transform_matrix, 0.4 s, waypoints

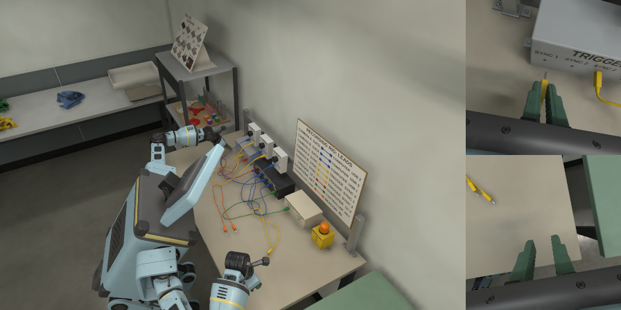R 417 -308 145, 33 9 -94, 26 -97 0, 25. L 505 688 55, 62 16 -77, 25 -97 0, 9. Base. Camera 249 -933 1310, 13 77 -63, 98 -20 -4
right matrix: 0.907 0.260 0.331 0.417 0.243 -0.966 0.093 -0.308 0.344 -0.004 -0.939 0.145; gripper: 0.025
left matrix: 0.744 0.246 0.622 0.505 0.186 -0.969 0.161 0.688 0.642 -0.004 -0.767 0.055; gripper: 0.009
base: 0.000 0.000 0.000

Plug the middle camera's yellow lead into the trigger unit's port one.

left matrix: 0.744 0.247 0.621 0.514 0.187 -0.969 0.161 0.694 0.642 -0.004 -0.767 0.050; gripper: 0.000
